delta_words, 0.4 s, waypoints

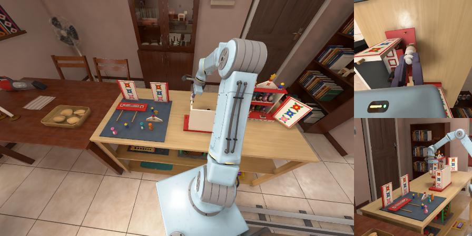R 107 484 625, -26 96 1, 1 -1 100, 13. Base. Head -19 49. Camera 710, 0 76 65, 100 0 0

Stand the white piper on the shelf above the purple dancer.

R right 22 down 9 near 40 cw 5 close 13 B500500500
